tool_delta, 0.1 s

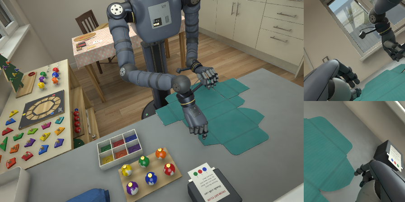R 92 606 476, -8 99 11, 47 13 -87, 48, tips 15 4 123, 15 92 127, 6 43 74, -10 40 66, -22 39 60. L 201 570 718, 25 57 -78, -17 82 55, 6, tips 15 -36 124, 21 -58 125, 4 -57 126, -13 -58 122, -28 -60 110. Base. Camera 1410, -12 65 75, 98 17 0

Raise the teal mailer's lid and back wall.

R502511501499501500490t500509487i500495493m500500500r500500500l500500500 L503508504500500500501t500500500i500500500m500500500r500500500 B500500500
